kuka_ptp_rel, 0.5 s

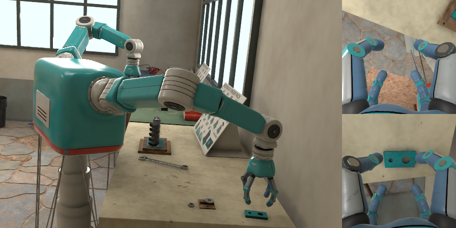R joints 56 106 -79 87 -71 66 -106, 339 -654 63, 1 -1 -100, 12 -99 1, 68, tips 0 -40 123, 41 0 123, 0 41 123, -40 0 123. L joints 125 76 -107 125 -61 75 9, 353 244 211, -1 0 -100, 58 -81 -1, 64, tips 0 39 123, 38 0 123, 0 -39 123, -39 0 123. Torso joints 427. Base. Camera -467 -1390 549, 53 82 -23, 85 -53 8

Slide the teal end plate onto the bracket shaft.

R: PTP_REL {A1 -3.68, A2 -4.19, A3 -1.63, A4 -2.42, A5 -0.15, A6 -5.64, A7 -1.17}
R: GRIP(67.5)
L: PTP_REL {A1 0.02, A2 0.08, A3 -0.01, A4 0.07, A5 -0.01, A6 0.00, A7 0.00}
